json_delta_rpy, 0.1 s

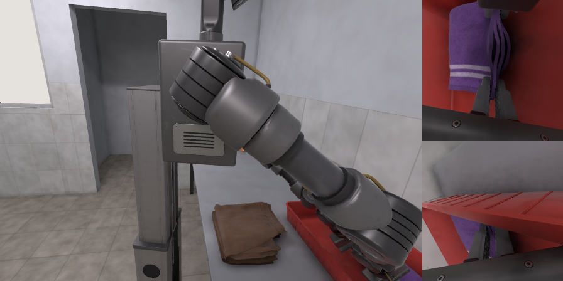R 667 -99 32, 66 15 -74, -72 -17 -67, 10. L 642 7 31, 67 -16 -72, -73 -1 -68, 9. Base. Camera 99 -607 638, -6 95 -30, 100 8 4

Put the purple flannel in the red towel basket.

{"right": {"position": {"x": -1.2, "y": -0.7, "z": 1.2}, "rotation": {"roll": -0.2, "pitch": 0.2, "yaw": 0.0}, "grip": 0.23}, "left": {"position": {"x": -1.3, "y": -0.2, "z": 1.1}, "rotation": {"roll": -0.2, "pitch": 0.0, "yaw": 0.0}, "grip": 0.22}}
